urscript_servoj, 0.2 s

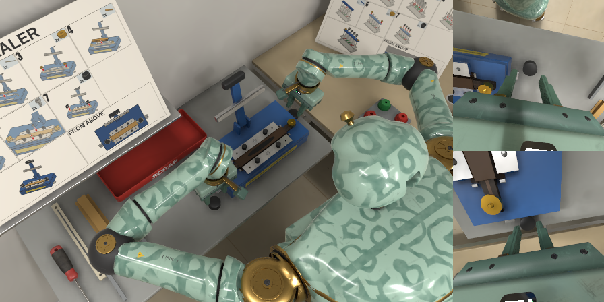R joints 83 44 -73 109 -142 115 -77, 497 -193 51, 9 3 -100, 98 19 9, 32. L joints 96 47 -87 130 -129 111 -130, 386 168 65, 0 0 -100, -6 100 0, 46. Torso joints 268. Base. Camera 1 392 1096, 41 -27 -87, -55 -83 1
servoj([1.4573, 0.7753, -1.2820, 1.9055, -2.4770, 2.0095, -1.3483]) # right
rq_move(182) # right
servoj([1.6713, 0.8209, -1.5262, 2.2622, -2.2568, 1.9428, -2.2719]) # left
rq_move(149) # left
set_torso([0.268])
set_base([0.000, 0.000, 0.0000])

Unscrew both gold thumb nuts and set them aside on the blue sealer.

servoj([1.4221, 0.7899, -1.1983, 1.9676, -2.5394, 2.0542, -0.9919]) # right
rq_move(188) # right
servoj([1.7494, 0.7473, -1.5111, 2.2071, -2.1851, 1.9705, -2.4037]) # left
rq_move(181) # left
set_base([0.000, 0.000, -0.0003])
